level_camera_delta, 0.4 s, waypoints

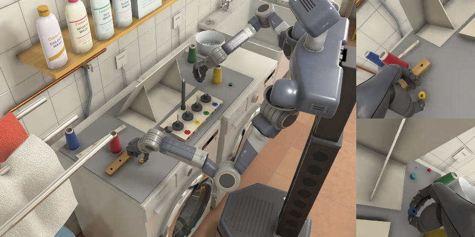R 113 1166 1496, -1 100 0, -56 0 83, 13, tips 15 32 124, 24 59 125, 6 60 125, -9 40 58, -21 40 53. L -156 1183 982, 1 100 1, 69 0 -72, 30, tips 15 -24 124, 24 -69 125, 7 -70 126, -10 -40 66, -21 -39 59. Base. Camera 1229, 0 70 72, 100 0 0

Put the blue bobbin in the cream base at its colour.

R552490424500540499487t501510497i499496499m500496498r499502498l500501498 L500500500500500500501t500500500i500500500m500500500r500500500l500500500 B500500500
